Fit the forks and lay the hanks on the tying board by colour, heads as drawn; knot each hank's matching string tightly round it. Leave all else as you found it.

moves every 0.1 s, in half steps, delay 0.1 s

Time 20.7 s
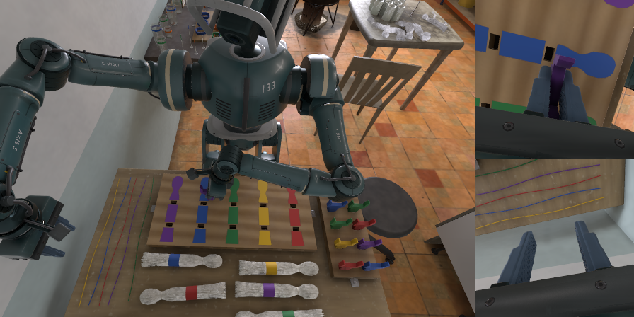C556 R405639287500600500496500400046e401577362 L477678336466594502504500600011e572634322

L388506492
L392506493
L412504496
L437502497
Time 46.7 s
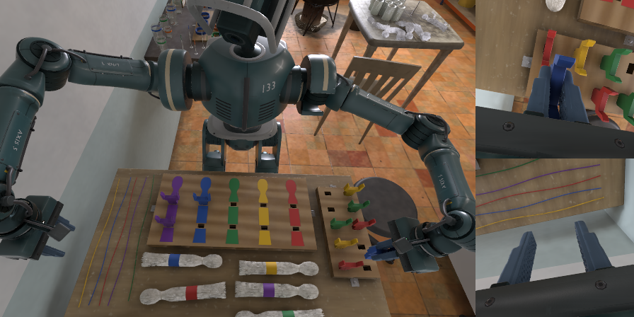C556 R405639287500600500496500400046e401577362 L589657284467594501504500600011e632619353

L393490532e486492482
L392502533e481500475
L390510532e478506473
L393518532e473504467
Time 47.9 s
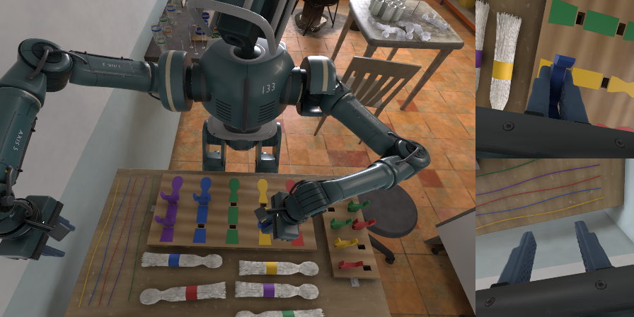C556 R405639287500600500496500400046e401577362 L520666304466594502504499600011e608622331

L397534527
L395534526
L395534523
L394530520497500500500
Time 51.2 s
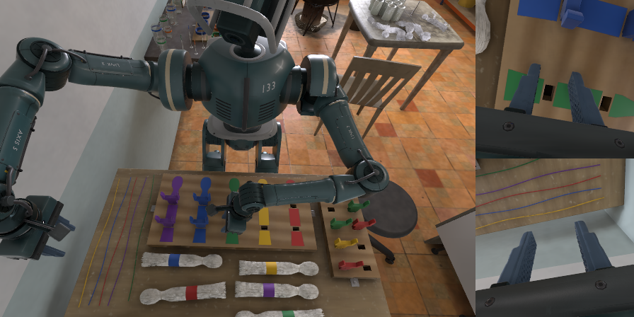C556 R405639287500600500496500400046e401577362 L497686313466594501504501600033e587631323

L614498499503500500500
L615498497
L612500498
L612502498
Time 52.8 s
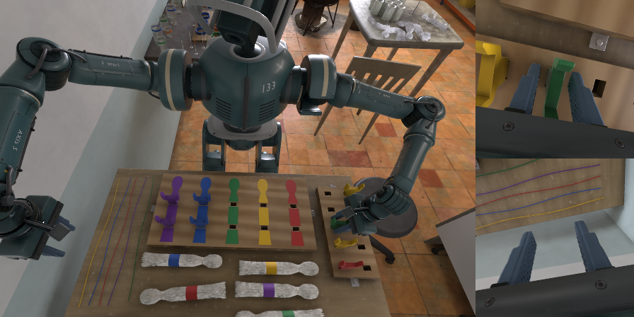C556 R405639287500600500496500400046e401577362 L584688311466594501504500600033e642622373

L500500500
hold
L500500500500500500467
hold
hold
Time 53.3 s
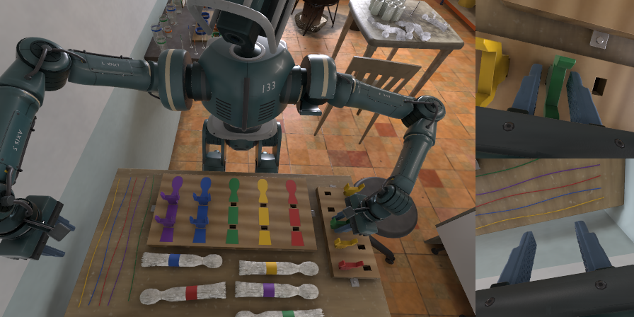C556 R405639287500600500496500400046e401577362 L584687311466594501504500600025e642622374

hold
hold
hold
L500486500
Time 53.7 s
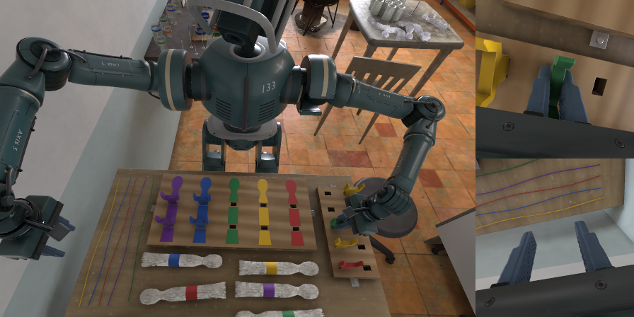C556 R405639287500600500496500400046e401577362 L584687311466594501504500600011e642622374

L500458500
L480442500
L443446499
L413462499
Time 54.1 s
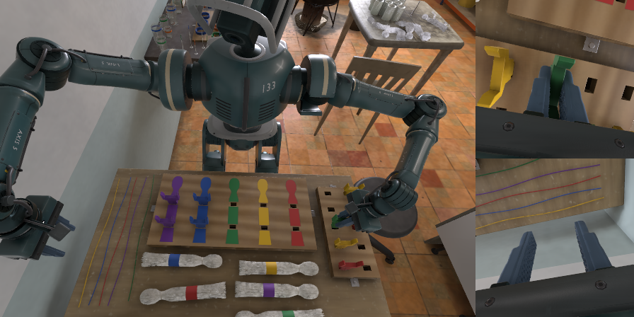C556 R405639287500600500496500400046e401577362 L581679311466594501504500600011e642621374

L397482500e476502439
L392494500e468502430
L390500499e460504424
L390504502e451508422
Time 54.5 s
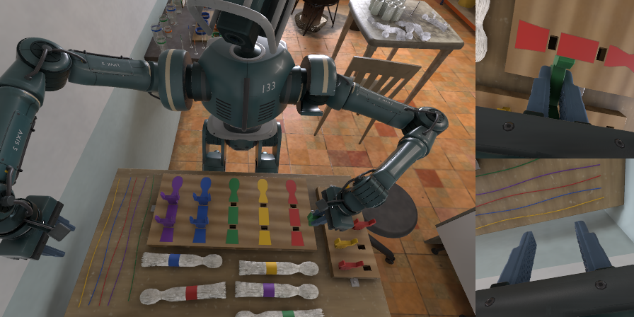C556 R405639287500600500496500400046e401577362 L559675311466594501504500600011e637621361

L392506500
L390506502
L392508500
L392508500
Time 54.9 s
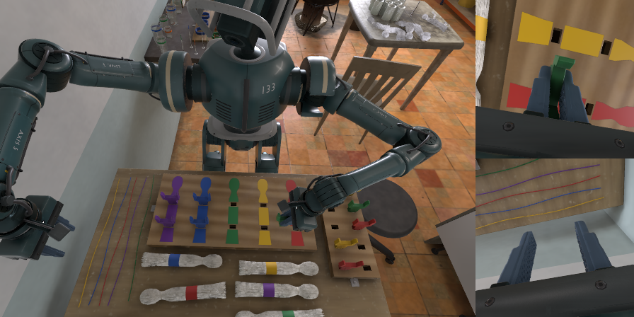C556 R405639287500600500496500400046e401577362 L536676312466594502504500600011e625623344

L390510502
L392510503
L395508503
L406506501
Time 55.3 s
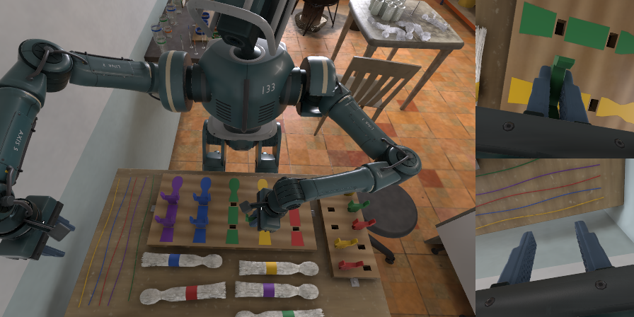C556 R405639287500600500496500400046e401577362 L513678312466594502504499600011e607626330

L426506501
L454502500
L480500500
hold
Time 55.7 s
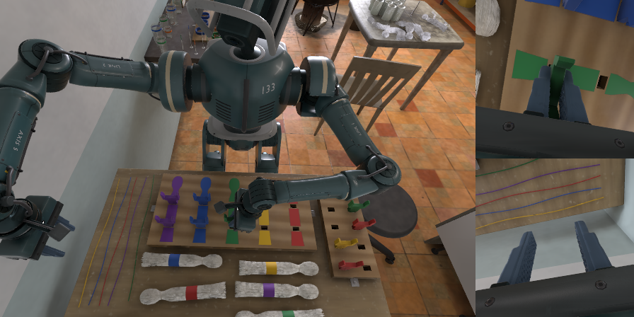C556 R405639287500600500496500400046e401577362 L499679313466594502504499600011e592627324

hold
hold
L502518501
L502534501
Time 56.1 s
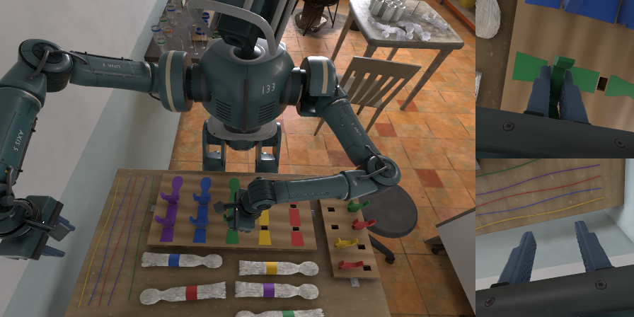C556 R405639287500600500496500400046e401577362 L499679313466594502504500600011e592627324

L500540500
L500534500
L500520500
hold
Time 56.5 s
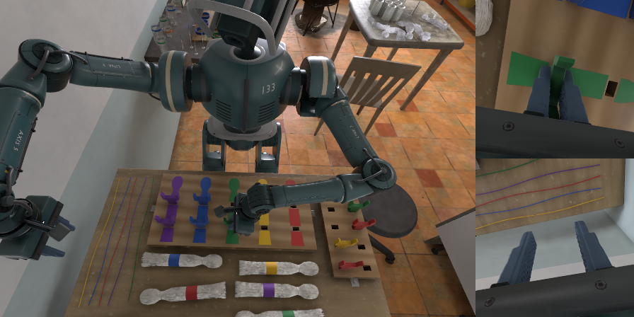C556 R405639287500600500496500400046e401578362 L499687313466594502504499600011e592631324

L500502500
hold
L500502500500500500523
hold
hold
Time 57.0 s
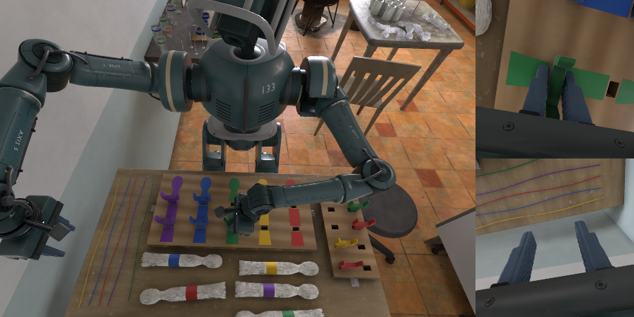C556 R405639287500600500496500400046e401577362 L499688313466594502504500600021e592632324

hold
L504500501
L529500502
L557498501
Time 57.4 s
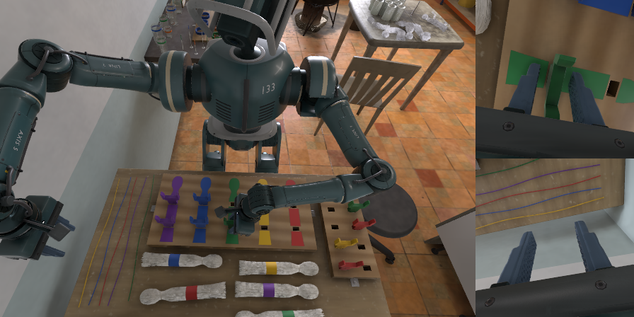C556 R405639287500600500496500400046e401578362 L500688313466594502504500600034e592632324

L583496503
L600496508
L609496512
L606496516
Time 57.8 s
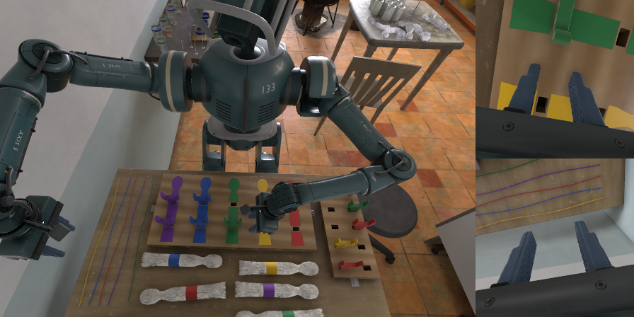C556 R405639287500600500496500400046e401578362 L518687314465594501504500600034e607631331

L605496517
L607496518
L607496518e575476583
L605496520
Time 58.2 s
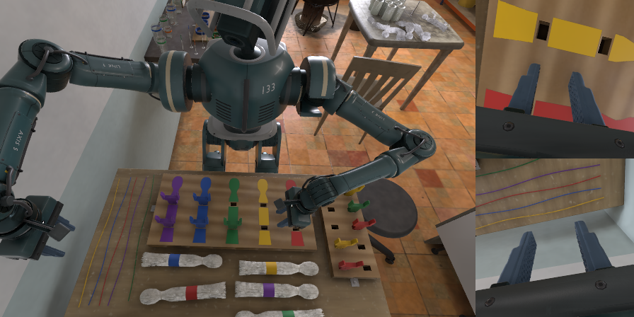C556 R405639287500600500496500400046e401578362 L541686318465594501504500600034e626629346

L605496520
L605498520
L605498520
L605500520
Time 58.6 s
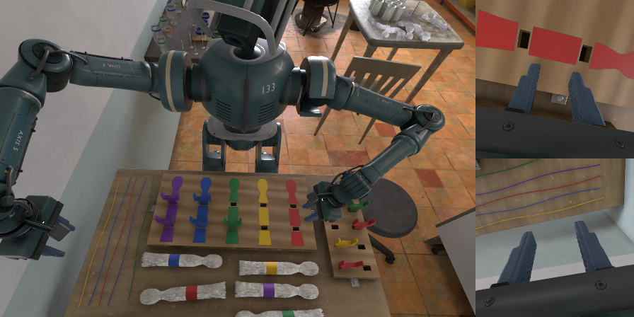C556 R405639287500600500496500400046e401578362 L564685322466594501504500600034e639624366

L607502518
L607504514
L604506512
L600508511
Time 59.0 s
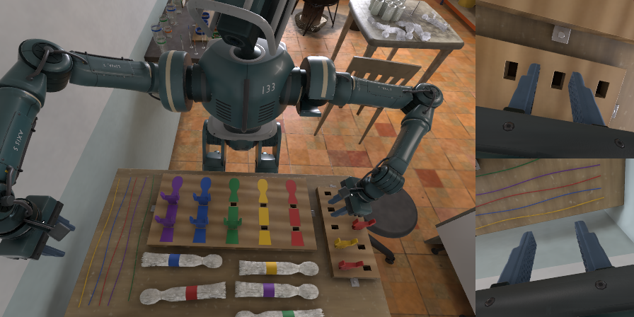C556 R405639287500600500496500400046e401578362 L587686325466594501504500600034e645620385

L584508506
L560508500
L533506500
hold
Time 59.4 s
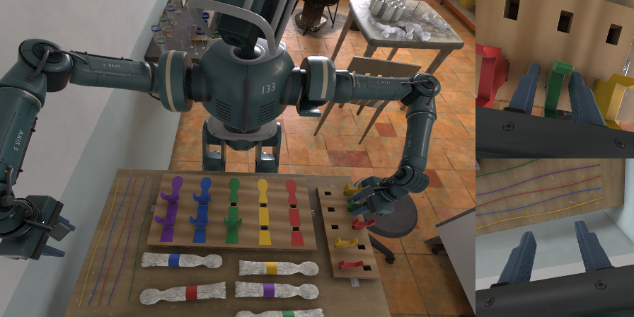C556 R405639287500600500496500400046e401577362 L603687326466594501504500600034e646618394

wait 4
L498500499
hold
hold
hold
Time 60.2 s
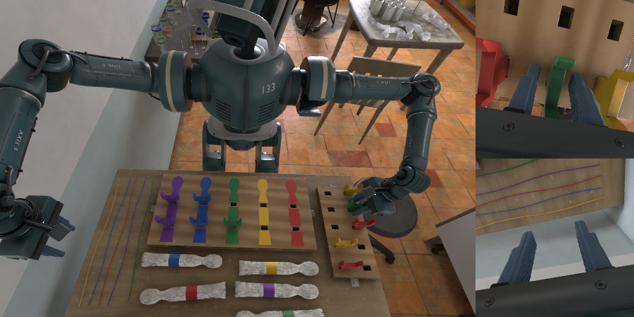C556 R405639287500600500496500400046e401577362 L603688326466594501504500600034e646618394

L500500500500500500466
hold
hold
hold
hold
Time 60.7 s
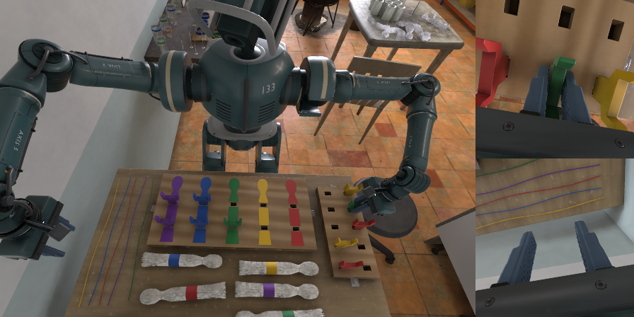C556 R405639287500600500496500400046e401577362 L603688326466594501504500600012e646618394

hold
L500486500
L498460499
L481444498
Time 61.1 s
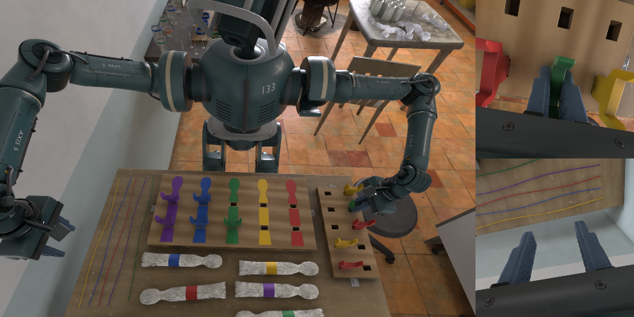C556 R405639287500600500496500400046e401577362 L603686326466594501504500600011e646618394

L450446502
L421460505
L402478506
L396492504
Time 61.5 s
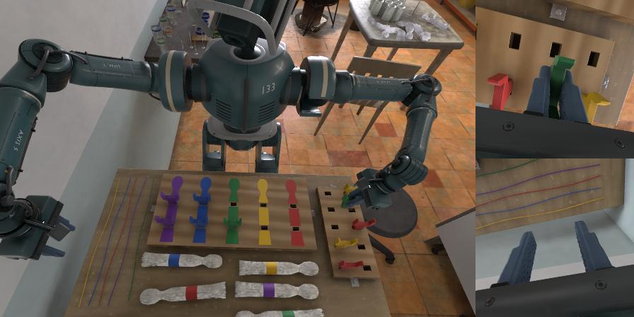C556 R405639287500600500496500400046e401577362 L591675327467594501504500600011e646618393

L394498507
L397500507e488510430
L395502506e482510421
L395502506e474512415
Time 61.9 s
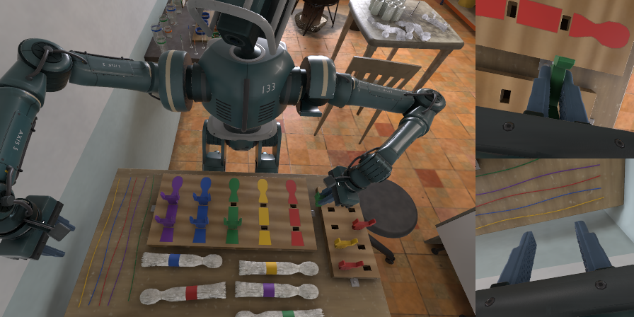C556 R405639287500600500496500400046e401577362 L569675328466594501504500600011e644620379

L394504507e462514405
L394504507e451514402
L397506507e443514404
L395506506e433510403
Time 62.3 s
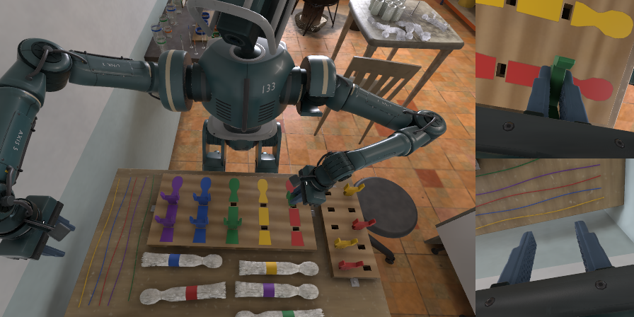C556 R405639287500600500496500400046e401577362 L546676330466594502504500600011e636623359

L395508506
L395506506
L397506507
L400506506
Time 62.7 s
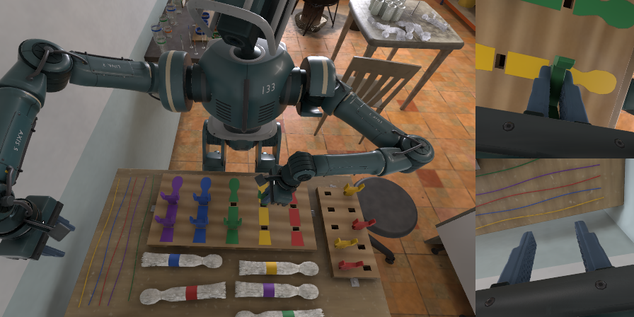C556 R405639287500600500496500400046e401577362 L523677331466594502504500600011e619626339

L400506506
L411506505
L431504505
L456502502
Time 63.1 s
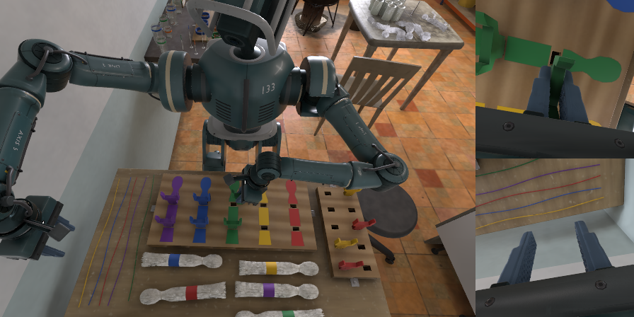C556 R405639287500600500496500400046e401577362 L503679333466594502504499600011e599629327

L482500501
hold
hold
hold
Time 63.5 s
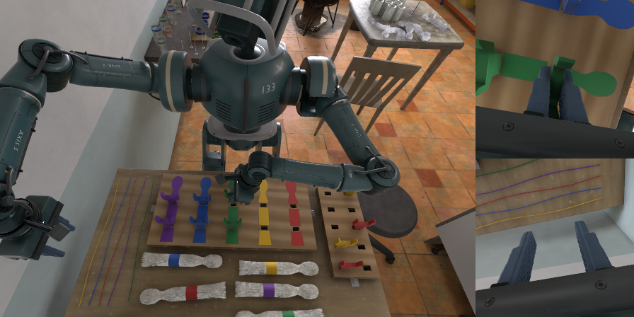C556 R405639287500600500496500400046e401577362 L500679333466594502504500600011e593630324

hold
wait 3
L502518501e502504501
L502536501e503512502
L503542500
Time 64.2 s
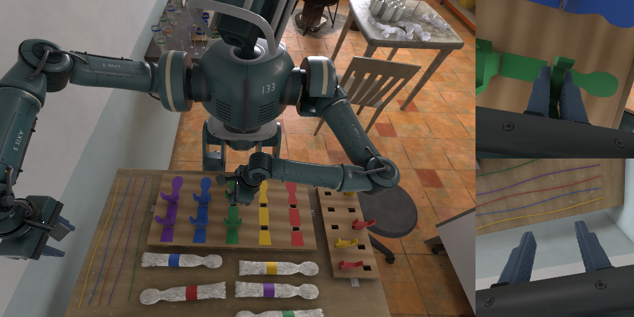C556 R405639287500600500496500400046e401577362 L500681333466594502504499600011e593630325

L500536500
L500522500
hold
hold
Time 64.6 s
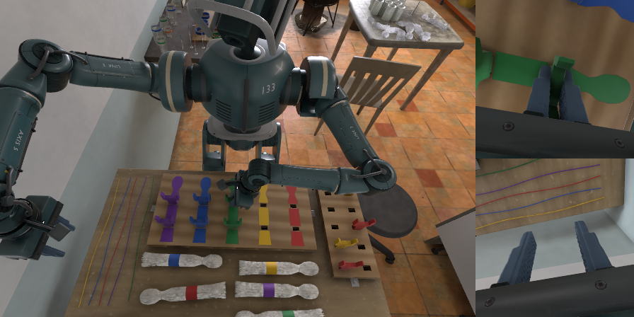C556 R405639287500600500496500400046e401578362 L500687333466594502504499600011e594633325

L500502500498500499523
hold
hold
hold
hold
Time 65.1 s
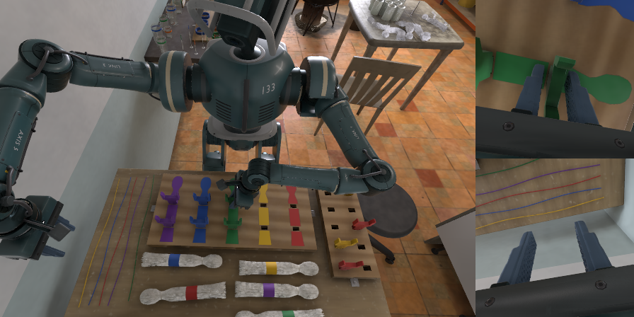C556 R405639287500600500496500400046e401578362 L500688333466594501504500600030e593633325

hold
L504498501
L530498497
L560496493
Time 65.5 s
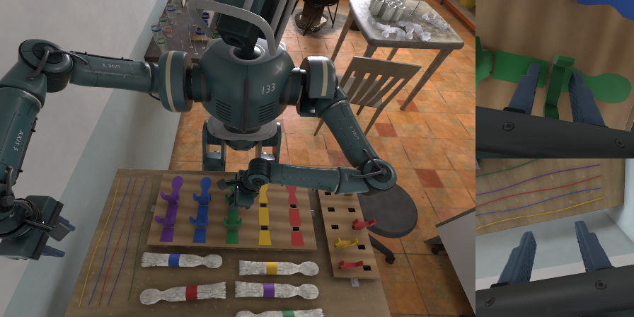C556 R405639287500600500496500400046e401578362 L501687333466594501504500600034e594633325

L587492486
L601486476
L602478465502500501500
L600472455
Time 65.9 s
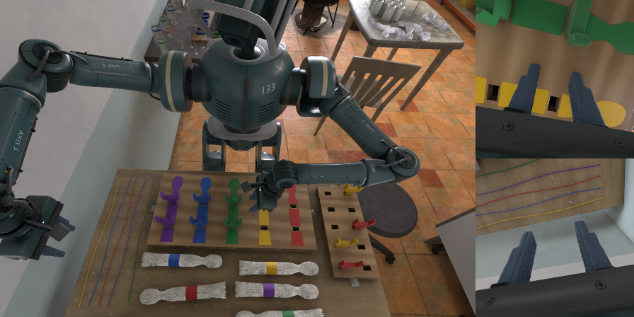C556 R405639287500600500496500400046e401578362 L520685329466594501504500600034e611631333

L592468445
L587466438e552468547
L584468433
L583474430
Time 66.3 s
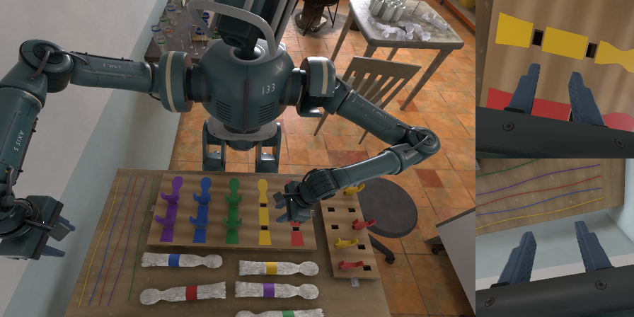C556 R405639287500600500496500400046e401578362 L539678317465594501504500600034e626625345

L588486431
L591498436
L596514447
L597528458
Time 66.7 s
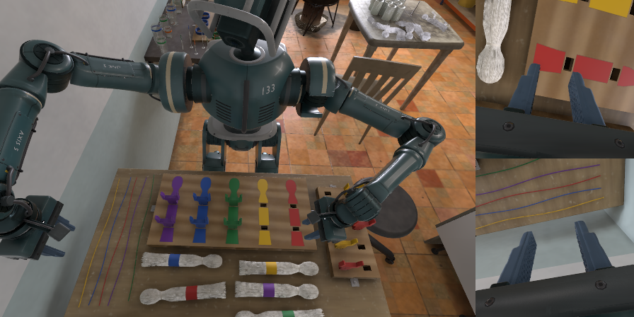C556 R405639287500600500496500400046e401578362 L558676303465594501504500600034e632623352

L599540470
L593544480
L577540488e513502525
L558532494e508500516
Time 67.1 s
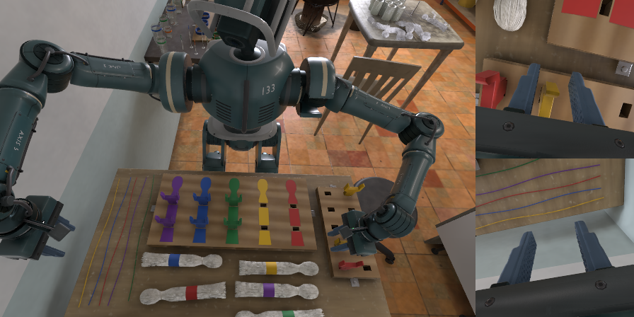C556 R405639287500600500496500400046e401578362 L578684296465594501504500600034e636625359

L530518497e504500508
Le500502500
hold
hold
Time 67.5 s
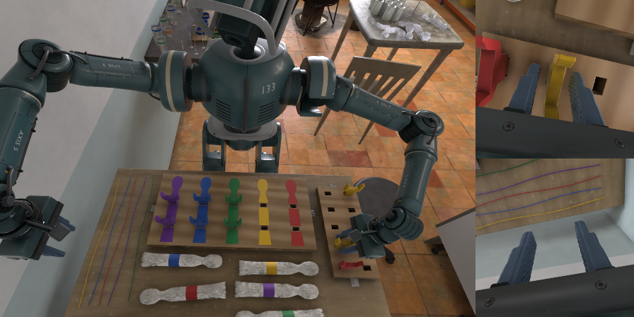C556 R405639287500600500496500400046e401577362 L584687296466594501504500600034e637625361

hold
L500500500
L500500500500500500466
hold
hold
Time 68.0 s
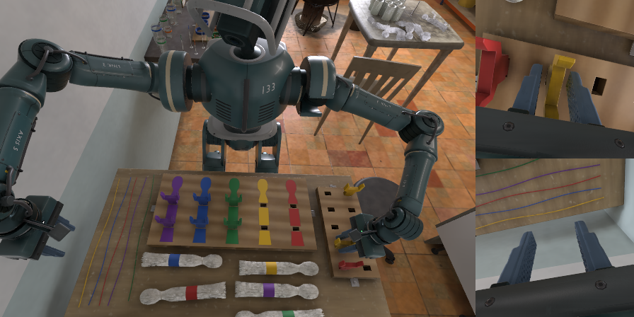C556 R405639287500600500496500400046e401577362 L584687296466594501504500600025e637625361

hold
hold
hold
L500486500
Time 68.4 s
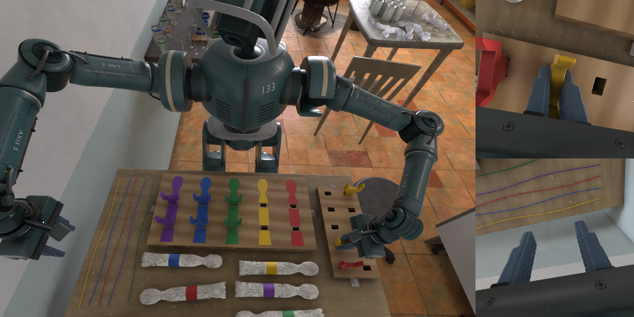C556 R405639287500600500496500400046e401577362 L584687296466594501504500600011e637625361

L500458500
L482442504
L449444514
L421460525
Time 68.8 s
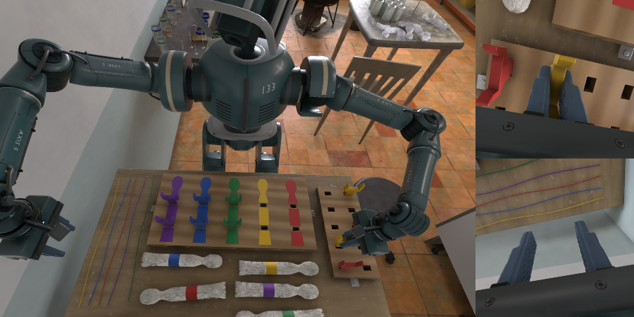C556 R405639287500600500496500400046e401577362 L581679297466594501504500600011e637623362

L404482530
L400500529e479496464
L395508528
L395508528
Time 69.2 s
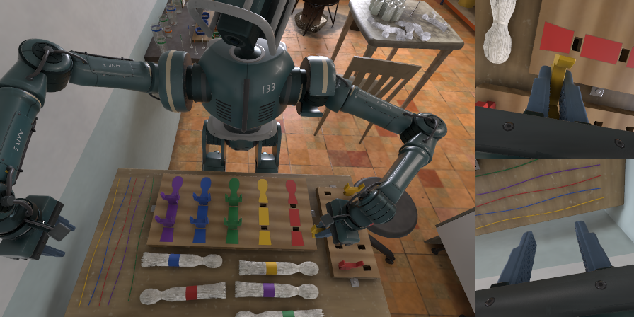C556 R405639287500600500496500400046e401577362 L561676303466594501504500600011e634622356

L395512528
L399512526
L398512525
L410510519
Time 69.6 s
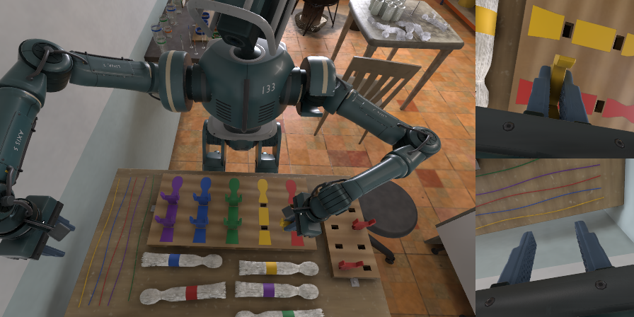C556 R405639287500600500496500400046e401577362 L539678309466594502504500600011e625624345

L427508513
L455504506
L480500503
hold
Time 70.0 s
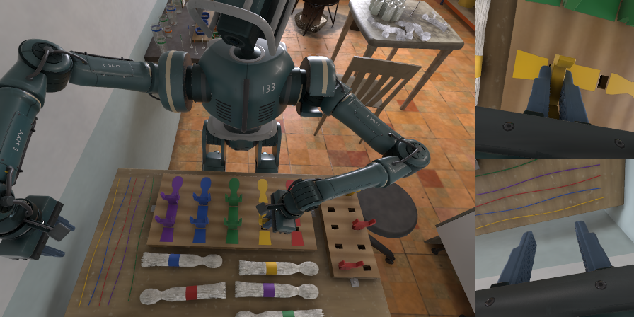C556 R405639287500600500496500400046e401577362 L525679312466594502504500600011e615626336

hold
L500518500
L499534502
L499540502e496512499
